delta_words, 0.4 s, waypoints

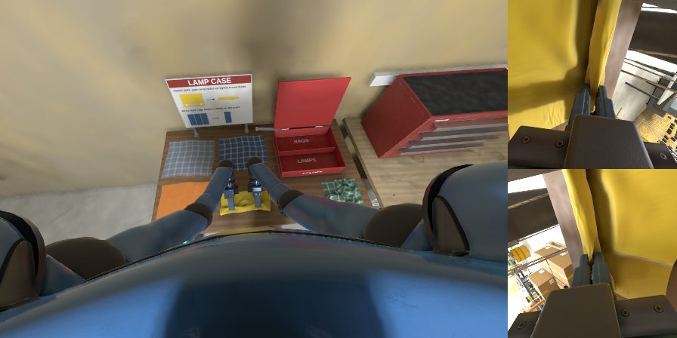R 20 889 247, 7 72 -69, -7 70 72, 8. L -117 891 232, 8 72 -69, 7 -70 -71, 12. Base. Head -6 63. Camera 920, 0 89 46, 100 0 0

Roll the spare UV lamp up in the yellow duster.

R right 1 down 4 near 1 tipaway 0 close 1 L down 2 away 1 tipaway 0 close 3 B500500500
